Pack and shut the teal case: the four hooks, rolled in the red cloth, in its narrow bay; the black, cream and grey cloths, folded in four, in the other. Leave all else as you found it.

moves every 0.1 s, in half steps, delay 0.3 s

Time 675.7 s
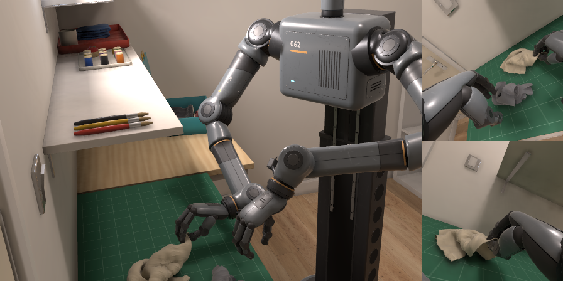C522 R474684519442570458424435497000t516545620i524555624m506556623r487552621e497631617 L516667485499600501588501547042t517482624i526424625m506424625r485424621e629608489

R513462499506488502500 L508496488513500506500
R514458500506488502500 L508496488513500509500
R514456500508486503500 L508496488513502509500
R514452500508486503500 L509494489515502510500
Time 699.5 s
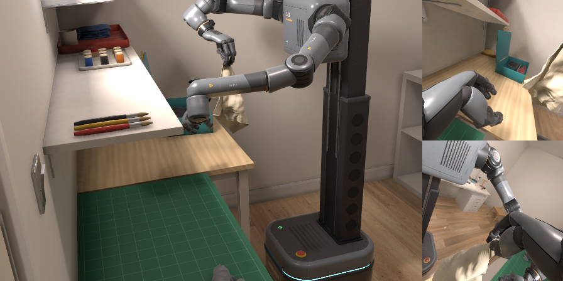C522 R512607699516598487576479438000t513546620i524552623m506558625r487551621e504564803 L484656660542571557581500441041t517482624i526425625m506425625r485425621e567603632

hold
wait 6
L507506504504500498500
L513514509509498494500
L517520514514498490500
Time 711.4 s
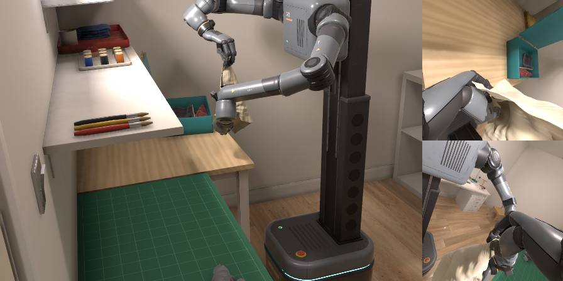C522 R512607699516598487576479438000t513546620i524552623m506558625r487551621e504564804 L507665701544514589562424481018t517470623i525436624m506436625r486436621e580604625

hold
L497500491501500498500t500501500i500499500m500499500r500499500
L492500480501498496500t500503500i500497500m500497500r500498500
L486502474503498492500i500498500r500498500
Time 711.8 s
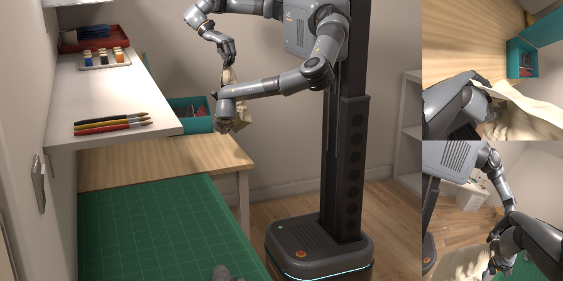C522 R512607699516598487576479438000t513546620i524552623m506558625r487551621e504564804 L508665702544514589562424481018t517470623i525436624m506436625r486436621e580604625

L482502469505498489500t500503500i500497500m500497500r500497500
L482502466505498489500
L485502466506496487500t500502500i500498500m500498500r500497500
L490504472504496486500
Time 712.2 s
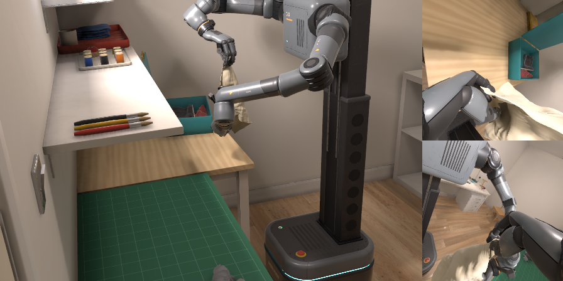C522 R512607699516598487576479438000t513546620i524552623m506558625r487551621e504564804 L506666698543510589559422480023t517473623i525434624m506433625r486434621e579605625

L493504478504496486500t500502500i500498500
L497504486508498484500i500499500m500499500
L499504490509500482500i500499500m500499500r500499500
L500506493511500481500
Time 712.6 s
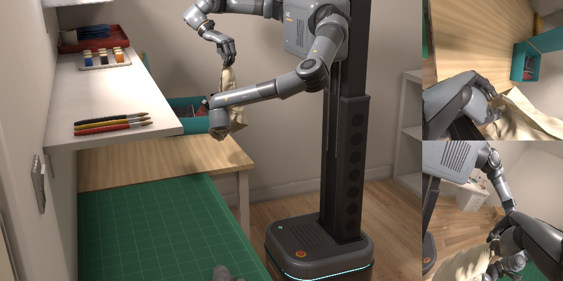C522 R512607699516598487576479438000t513546620i524552623m506558625r487551621e504564804 L502666691542502591552417478027t517475623i525432624m506431625r485431621e577606627

L502508494513500477500t500501500i500499500m500499500
L503510492514500476500
L502510494514500476500t500501500i500499500m500499500r500499500
L503512495513502473500
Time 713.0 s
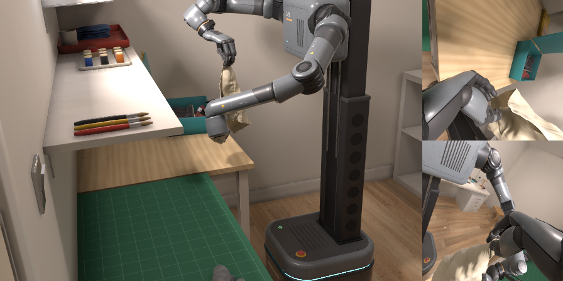C522 R512607699516598487576479438000t513546620i524552623m506558625r487551621e504564804 L502667689540489591539413472030t517476623i526430624m506430625r485430621e574608630

L505512496513502473500t500501500i500499500m500499500r500499500
L504512498515500474500
L502512497515500474500t500502500i500499500m500499500r500499500
L502510497515500474500
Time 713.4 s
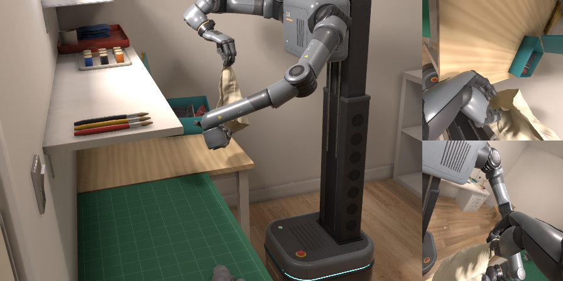C522 R512607699516598487576479438000t513546620i524552623m506558625r487551621e504564804 L503669687537471588521410462031t517477623i526429624m506429625r485429621e569613636

L504510498514500476500i500499500m500499500r500499500
L504510498512500479500
L501506498509500482500t500501500i500499500m500499500r500499500e466506552
L494498498507502490500e472506549
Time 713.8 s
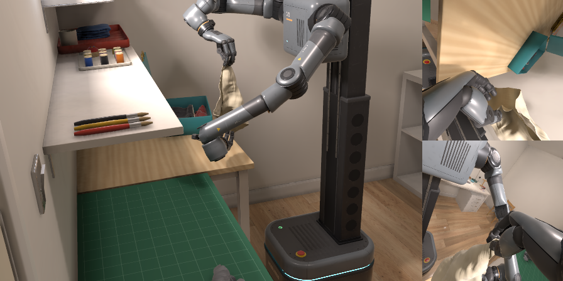C522 R512607699516598487576479438000t513546620i524552623m506558625r487551621e504564804 L503671686529454584503413451034t517478623i526428625m506428625r485428621e563617645

L495498497504500493500e485510540
L507506497505498489500e493512532
L512508501504500491500
L506504502
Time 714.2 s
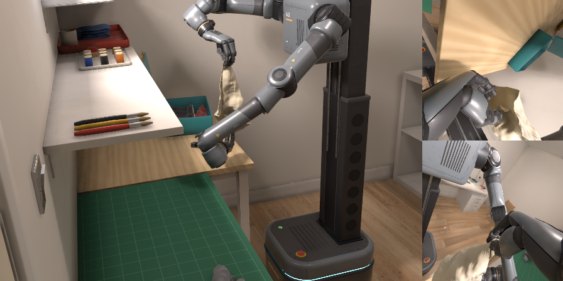C522 R512607699516598487576479438000t513546620i524552623m506558625r487551621e504564803 L503671686523446581494416445036t517479623i526427625m506427625r485427621e556618656

hold
hold
hold
hold
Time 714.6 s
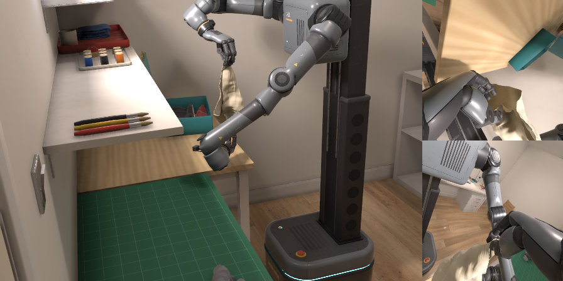C522 R512607699516598487576479438000t513546620i524552623m506558625r487551621e504564803 L504672686520443579489418444036t517479623i526427625m506427625r485427621e556620660

hold
hold
hold
hold
hold
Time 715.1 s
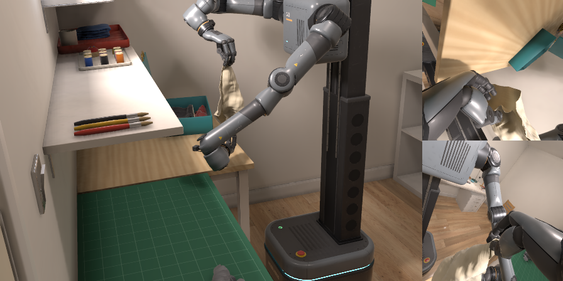C522 R512607699516598487576479438000t513546620i524552623m506558625r487551621e504564803 L504672686520443579490418444036t517479623i526427625m506427625r485427621e556620660

hold
hold
L499498504t500501500i500499500m500499499r500499500e529522486
L504492512t500502500i500498500e561542473
L509488518m500498500r500499500e566542474
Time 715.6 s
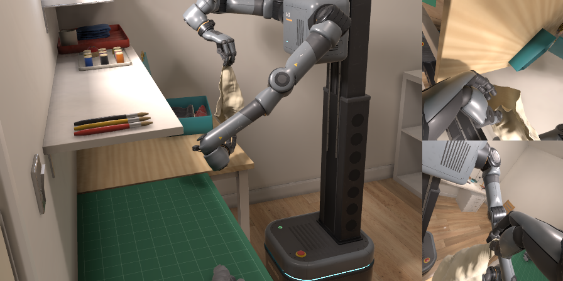C522 R512607699516598487576479438000t513546620i524552623m506558625r487551621e504564804 L504672686520443579490418444036t517479623i526427625m506427625r485427621e556620660

L511484519r500499500
L510484521r500499500
L507486519
L505488518
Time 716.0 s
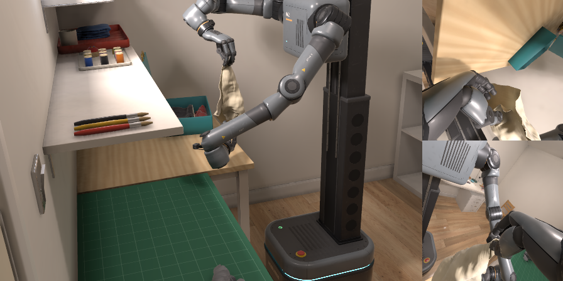C522 R512607699516598487576479438000t513546620i524552623m506558625r487551621e504564804 L505671688521443579490418444039t517481623i526426625m506426624r485426621e566627656

L504488515r500501500
L504488515t501496500i500502500m500501500
L504488515t500498500m500502500r500502500
L504490515t500496500i500502500
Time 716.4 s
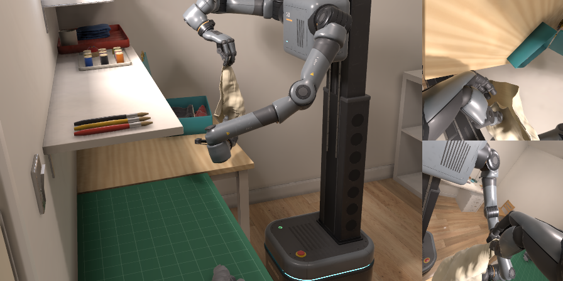C522 R512607699516598487576479438000t513546620i524552623m506558625r487551621e504564803 L507668692521443579489418444039t516481623i526425625m506425625r485425621e574631653

L503490514t500499500m500502500
L502494511t500497500i500502500m500501500r500501500
L503496507t500501500i500501500
hold
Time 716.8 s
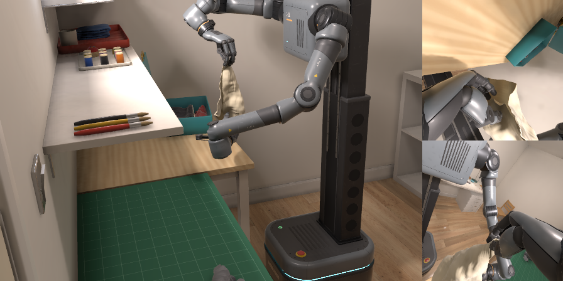C522 R512607699516598487576479438000t513546620i524552623m506558625r487551621e504564803 L507665696520443579490418444035t517478623i526427625m506427625r485427621e578633653

L502498501
hold
hold
hold
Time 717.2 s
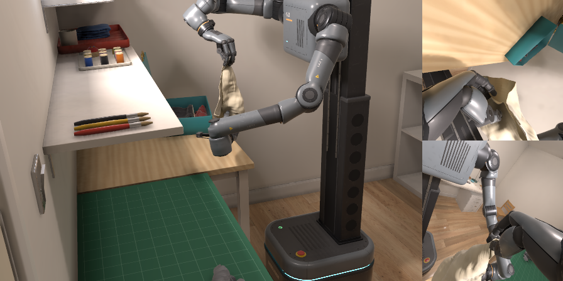C522 R512607699516598487576479438000t513546620i524552623m506558625r487551621e504564803 L508664697520443579489418444033t517478623i526429625m506428625r485428621e579634653

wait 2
Lt500499500i500501500m500502500r500502500
Lt500498500m500501500r501506500
Lt501492498i500504499m500502499
Lt500498500i500501500m500501500r500500499
Lt500495500i500503500m500502500r500502500
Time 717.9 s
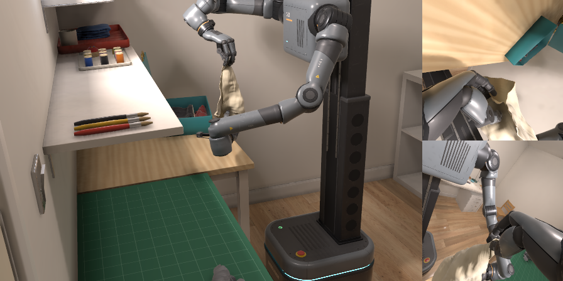C522 R512607699516598487576479438000t513546620i524552623m506558625r487551621e504564803 L508664697520443579489418444033t517478623i526429625m506429625r485429621e579634653

Lt500503501i500499500m500500501r500499500
L500498500t500499500i500501500m500501500r500503500
Lt501490498i500506499m500504499r500504500
Lt500499501i500502501m500502500r500499500
Lt500495499i500502500m500502500r500502500
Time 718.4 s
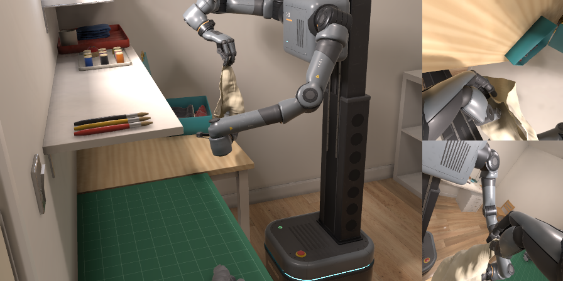C522 R512607699516598487576479438000t513546620i524552623m506558625r487551621e504564804 L508664697520443579489418444027t517474623i525431624m506430625r486433621e579634653

Lt499503501i500499501r500499500
Lt499500500i500501500r500504500
Lt500497499i500503499m500501499r500504500
L499498497t500499500i500503500m500503500r500502500
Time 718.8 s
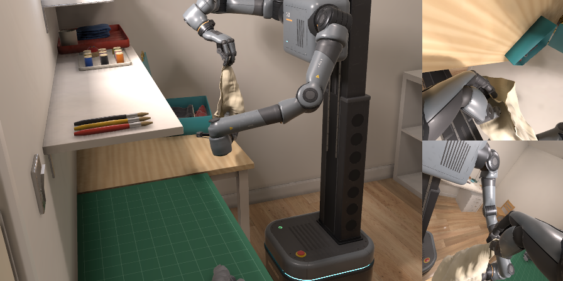C522 R512607699516598487576479438000t513546620i524552623m506558625r487551621e504564804 L508664697520443579489418444019t517469623i525434624m506433624r486435621e579634653

Lt501496499i500503499m500501500r500502500
Lt501488496i499507498m500503499
Lt502478492i499512496m500506498r500502500
Lt499504502i500498501m500502501r500499500
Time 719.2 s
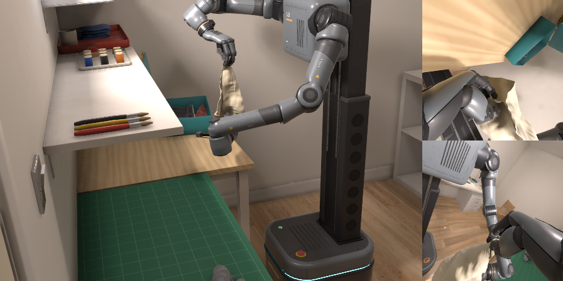C522 R512607699516598487576479438000t513546620i524552623m506558625r487551621e504564804 L508664697520443579489418444016t517468623i525437624m506435624r486438621e579634653

Lt500504502i500498501m500500501r500502500
Lt501496499i500504499m500502500r500503500
Lt500504502i500498501m500501500r500501500
Lt500504502i500497501m500499500r500502500
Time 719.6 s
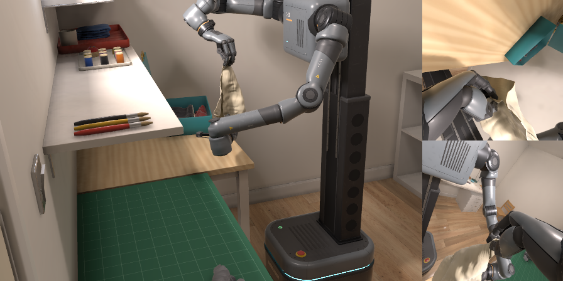C522 R512607699516598487576479438000t513546620i524552623m506558625r487551621e504564803 L508664697520443579489418444004t517460621i525441623m506438624r486439621e579634652

Lt500499500i500501500m500501500r500502500
Lt501488496i499507498m500504499r500503500
Lt501487496
Lt502484493i499509496m500505498r500502500
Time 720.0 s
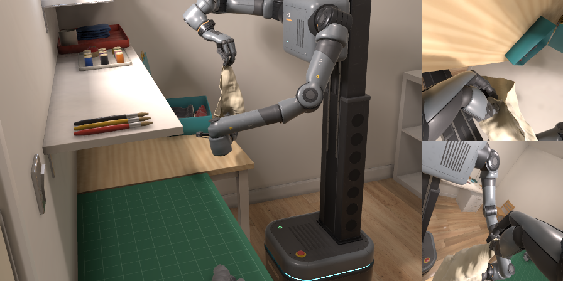C522 R512607699516598487576479438000t513546620i524552623m506558625r487551621e504564803 L508664697520443579489418444008t517464623i525440624m506439624r486441621e579634652

Lt502485493i499510496m500504498
L500498500t502485493i499511496m500504499
Lr500501500
Lt503485493
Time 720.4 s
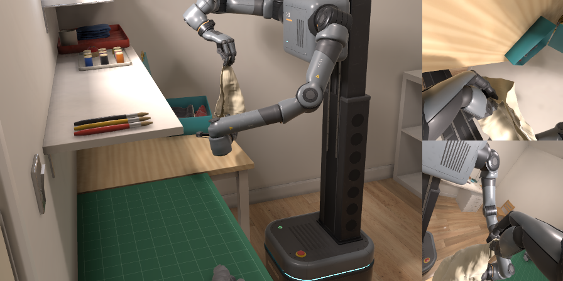C522 R512607699516598487576479438000t513546620i524552623m506558625r487551621e504564804 L508664697520443579489418444000t517456620i524443623m506443623r487444621e579634652

Li499512496m500504499r500501500
Lt503484493r500501500
Lm500505498r500501500
Lt503483493i499512495r500502500
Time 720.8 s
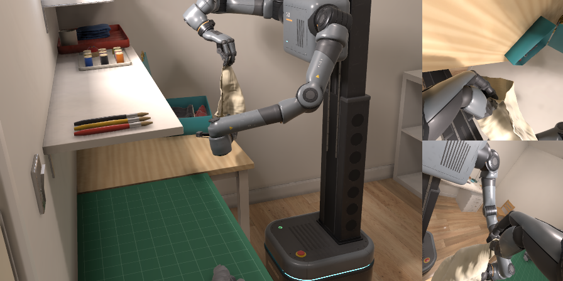C522 R512607699516598487576479438000t513546620i524552623m506558625r487551621e504564803 L508663697520443579489418444000t517455620i524443624m506444623r487445621e579634652

hold
Li499513495m500505498
Lt503483492
Lm500506498
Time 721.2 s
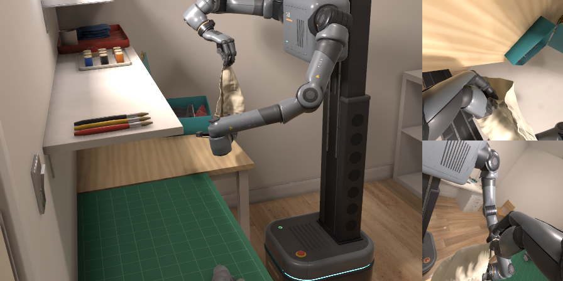C522 R512607699516598487576479438000t513546620i524552623m506558625r487551621e504564803 L508663697520443579489418444000t517455621i524443624m506444623r487447621e579634652

hold
hold
Lr500501500
Li499514495
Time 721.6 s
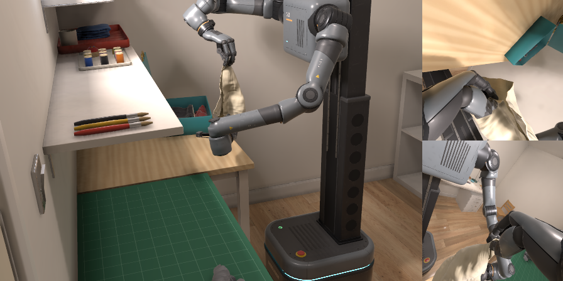C522 R512607699516598487576479438000t513546620i524552623m506558625r487551621e504564803 L508663697520443579489418444000t517455621i524443624m506444624r487447621e579634652

hold
Lt503482492
Li499514494m500506497
hold
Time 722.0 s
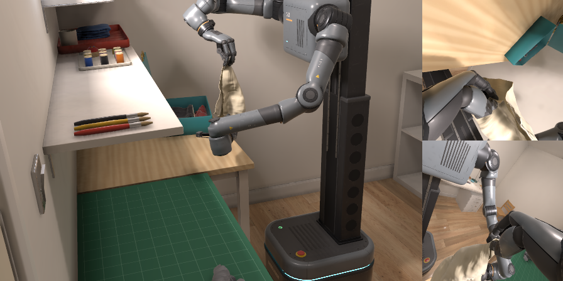C522 R512607699516598487576479438000t513546620i524552623m506558625r487551621e504564803 L508663697520443579489418444000t517455621i524444624m506445624r487448621e579634652

Lr500501500
hold
hold
hold
